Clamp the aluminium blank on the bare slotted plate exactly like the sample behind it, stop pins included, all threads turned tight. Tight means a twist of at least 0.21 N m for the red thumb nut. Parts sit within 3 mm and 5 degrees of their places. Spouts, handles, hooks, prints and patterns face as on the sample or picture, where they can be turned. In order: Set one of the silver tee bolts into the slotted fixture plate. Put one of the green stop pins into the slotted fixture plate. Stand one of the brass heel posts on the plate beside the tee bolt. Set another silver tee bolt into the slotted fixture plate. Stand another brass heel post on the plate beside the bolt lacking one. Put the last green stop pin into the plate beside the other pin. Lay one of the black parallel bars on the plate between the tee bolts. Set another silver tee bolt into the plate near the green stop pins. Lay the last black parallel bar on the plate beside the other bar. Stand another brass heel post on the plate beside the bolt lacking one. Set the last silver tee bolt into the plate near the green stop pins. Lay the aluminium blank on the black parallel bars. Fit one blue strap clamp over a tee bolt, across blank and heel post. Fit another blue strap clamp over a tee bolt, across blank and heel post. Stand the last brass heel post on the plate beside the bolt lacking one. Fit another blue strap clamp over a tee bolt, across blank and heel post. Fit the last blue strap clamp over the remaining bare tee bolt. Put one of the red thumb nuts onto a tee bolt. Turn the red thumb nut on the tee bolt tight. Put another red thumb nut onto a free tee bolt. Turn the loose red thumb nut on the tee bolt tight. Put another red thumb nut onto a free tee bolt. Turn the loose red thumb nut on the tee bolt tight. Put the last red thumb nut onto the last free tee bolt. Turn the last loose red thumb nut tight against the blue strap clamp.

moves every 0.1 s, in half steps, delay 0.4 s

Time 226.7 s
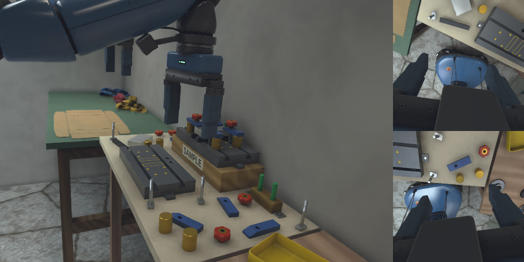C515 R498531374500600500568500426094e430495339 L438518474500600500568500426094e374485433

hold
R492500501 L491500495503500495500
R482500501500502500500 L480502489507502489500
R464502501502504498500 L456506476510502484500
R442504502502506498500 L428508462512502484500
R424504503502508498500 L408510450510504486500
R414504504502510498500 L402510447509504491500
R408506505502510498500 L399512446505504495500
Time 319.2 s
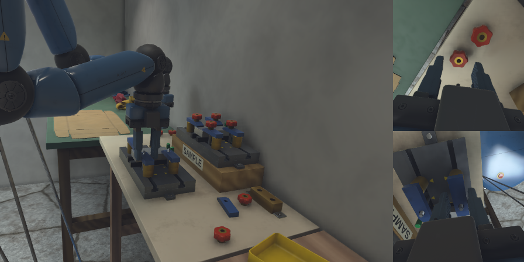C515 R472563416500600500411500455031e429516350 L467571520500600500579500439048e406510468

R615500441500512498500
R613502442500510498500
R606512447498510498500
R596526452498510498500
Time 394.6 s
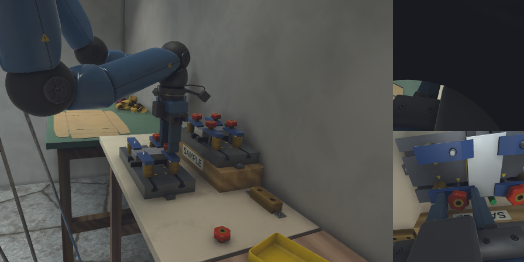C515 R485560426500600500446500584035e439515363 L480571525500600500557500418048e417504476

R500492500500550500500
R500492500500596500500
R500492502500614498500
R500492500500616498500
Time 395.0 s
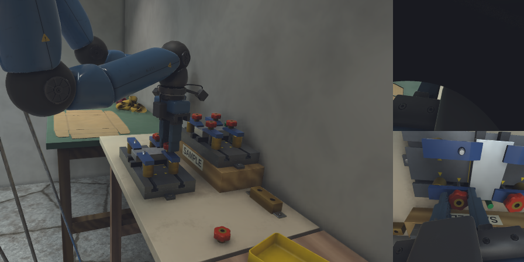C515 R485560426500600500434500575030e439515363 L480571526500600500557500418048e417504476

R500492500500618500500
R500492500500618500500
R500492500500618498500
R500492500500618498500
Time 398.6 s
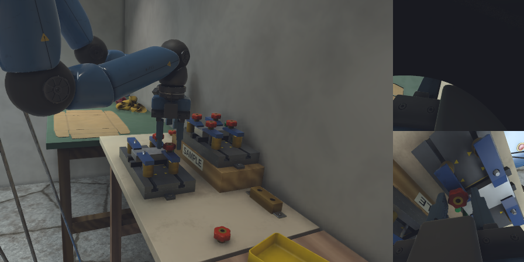C515 R485559427500600500402500481039e439515363 L479571526500600500557500418048e417504476

R500500500500384500500
R500500500500384500500
R498502498500382500500
R500500500500382500500
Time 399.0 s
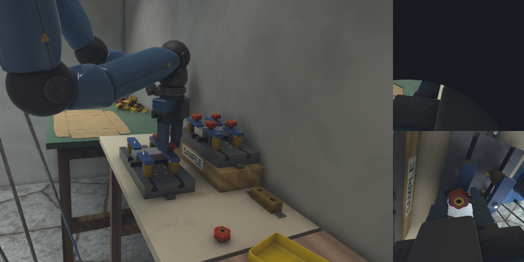C515 R485560426500600500453500412039e439515363 L480571525500600500557500418048e417504476

R500500500500382500500
R500500500500382500500
R500500500500384500500
R500500500500384500500
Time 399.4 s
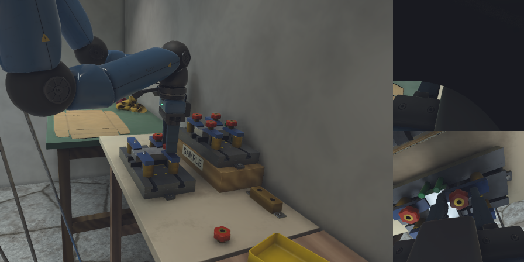C515 R485560426500600500540500408039e439515363 L480571525500600500557500418048e417504476

R500500500500382500500
R500500500500390500494
R500500500500432500500
R500500500500472500500
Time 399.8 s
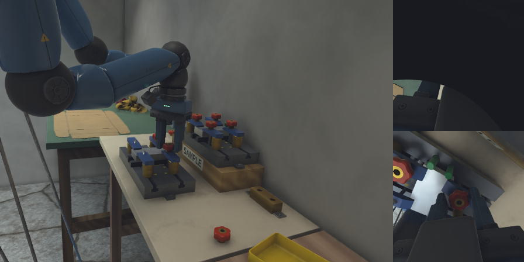C515 R485560426500600500597500474039e439515363 L480571525500600500557500418048e417504476

R500500500500480500500
R500498500500474500500
R498494498500482500494
R498492498500504500500
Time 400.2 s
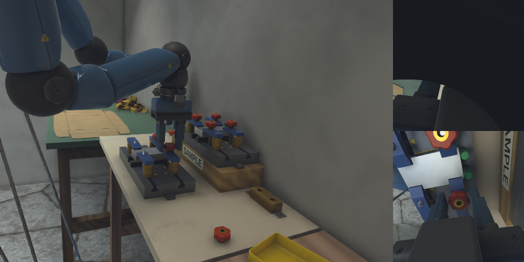C515 R485560426500600500589500546039e439515363 L480571525500600500557500418048e417504476

R500492500500550500494
R500492500500594500500
R500492500500614498500
R500492500500618498500
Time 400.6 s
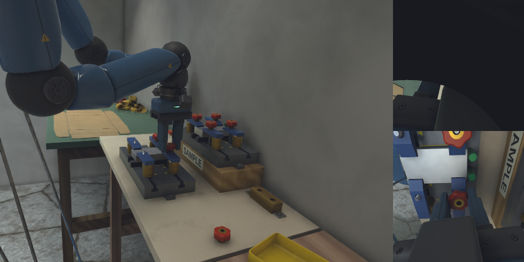C515 R485560426500600500581500558031e439515363 L480571525500600500557500418048e417504476

R500492500500618500500
R500492500500616500500
R500492500500618500500
R498492500500618500500
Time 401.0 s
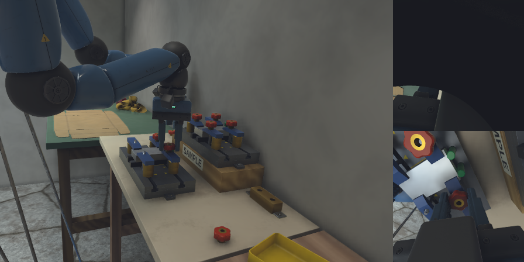C515 R485560426500600500600500503030e439515363 L480571526500600500557500418048e417504476

R498494500500618498500
R498494500500620500500
R498494500500620500500
R498498500500454500500
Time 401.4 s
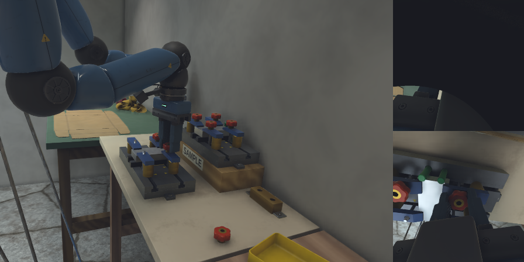C515 R486560426500600500565500424030e439515363 L480571526500600500557500418048e417504476

hold
hold
hold
R500502500
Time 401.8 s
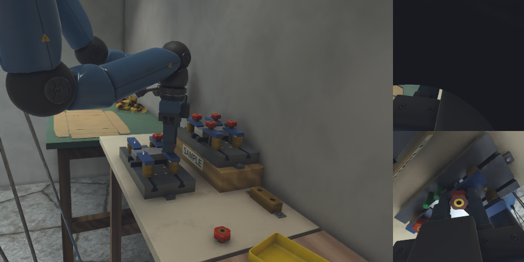C515 R486560426500600500482500402031e439515363 L480571525500600500557500418048e417504476

R500502500500516500500
R500502500500546500500
R498502500500568500500
R498502500500576500500
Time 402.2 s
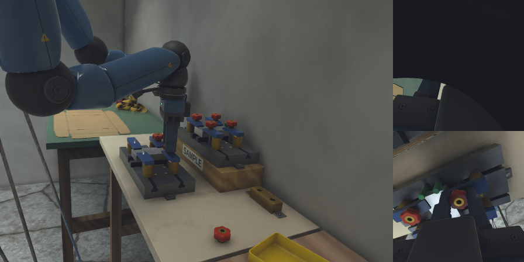C515 R485560426500600500524500403030e439515363 L480571525500600500557500418048e417504476

R498502500500562500504
R498500500500530500500
hold
R500500500500502500504
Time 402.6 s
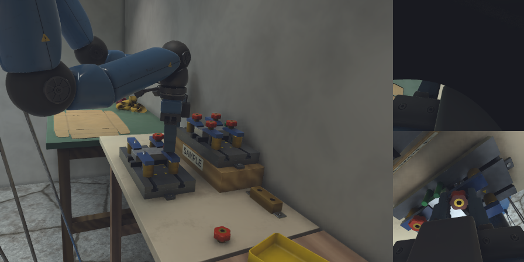C515 R486560426500600500497500400031e439515363 L480571525500600500557500418048e417504476

hold
hold
hold
hold
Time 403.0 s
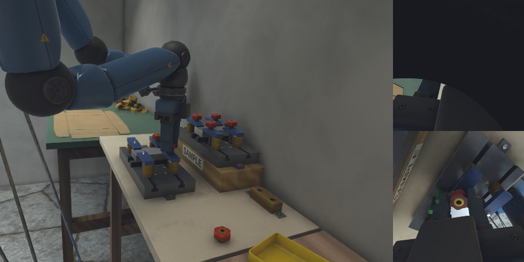C515 R485560426500600500470500405030e439515363 L480571525500600500557500418048e417504476

hold
R500500500500502500500
R500500500500500500500
R500500500500486500500
R500500500500474500500
R500496500500478500500
R500494500500500500500
R500492500500546500500
R500492500500594500500
